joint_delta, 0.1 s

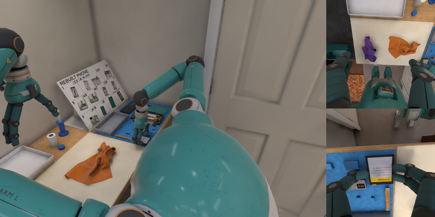R joints 93 110 -84 140 89 -67 -37, 325 -343 10, 0 0 -100, 0 100 0, 48, tips 0 -33 131, 12 32 131, -12 32 131. L joints 131 44 -60 80 -71 115 -17, 480 45 313, 0 0 -100, 0 -100 0, 126, tips 0 75 145, 12 -74 147, -12 -74 147. Torso joints 400. Base. Camera -37 379 664, 29 -81 -50, -94 -34 2

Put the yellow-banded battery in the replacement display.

R503505504501508497495485t500503499i500498499m500497499 B500500500
